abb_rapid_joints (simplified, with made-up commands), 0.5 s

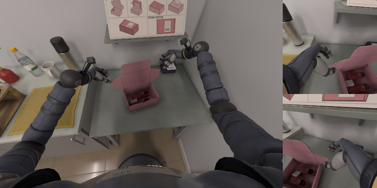R joints 46 24 -17 73 64 -74 13, 671 -171 234, -12 61 -79, 98 19 -1, 42, tips 15 18 125, 23 75 126, 6 75 125, -10 40 66, -22 39 59. L joints 25 36 -22 117 32 -73 73, 571 170 228, 22 -58 -78, -92 -39 2, 42, tips 15 -18 125, 24 -75 125, 6 -75 126, -10 -40 66, -21 -39 59. Torso joints 770. Base. Head -3 54. Camera 124 -4 672, 59 -3 -81, -5 -100 0
T_ROB_R: MoveAbsJ [46.2,23.5,-16.5,72.6,63.8,-73.8,12.7], v10, fine, tool0;
T_ROB_R: g_MoveTo 41.6;
T_ROB_R: Set_thumb [15.0,18.3,124.7];
T_ROB_R: Set_index [23.2,74.6,125.8];
T_ROB_R: Set_middle [6.3,75.2,125.3];
T_ROB_R: Set_ring [-9.8,40.0,65.9];
T_ROB_R: Set_little [-21.5,39.0,59.5];
T_ROB_L: MoveAbsJ [24.7,35.6,-22.1,117.0,31.5,-72.8,72.9], v10, fine, tool0;
T_ROB_L: g_MoveTo 41.6;
T_ROB_L: Set_thumb [15.2,-18.3,124.6];
T_ROB_L: Set_index [23.9,-75.2,125.3];
T_ROB_L: Set_middle [5.9,-74.8,125.5];
T_ROB_L: Set_ring [-9.6,-40.3,65.7];
T_ROB_L: Set_little [-20.9,-39.4,59.5];
Set_torso [770.0];
Set_base [0.0,0.0,0.0];
Set_head [-3.0,54.0];

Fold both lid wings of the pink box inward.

T_ROB_R: MoveAbsJ [44.5,22.5,-17.2,73.1,62.5,-71.8,12.7], v50, fine, tool0;
T_ROB_R: g_MoveTo 31.7;
T_ROB_R: Set_thumb [15.0,23.3,124.7];
T_ROB_R: Set_index [23.2,68.6,125.8];
T_ROB_R: Set_middle [6.3,70.2,125.3];
T_ROB_R: Set_ring [-9.9,40.0,65.9];
T_ROB_R: Set_little [-21.3,38.9,59.5];
T_ROB_L: MoveAbsJ [24.8,33.8,-24.1,115.0,29.6,-71.2,72.0], v40, fine, tool0;
T_ROB_L: g_MoveTo 32.0;
T_ROB_L: Set_thumb [15.2,-23.3,124.6];
T_ROB_L: Set_index [23.9,-70.2,125.3];
T_ROB_L: Set_middle [5.9,-69.8,125.5];
T_ROB_L: Set_ring [-9.6,-40.4,65.4];
T_ROB_L: Set_little [-21.3,-39.3,59.0];
Set_head [-3.1,54.1];
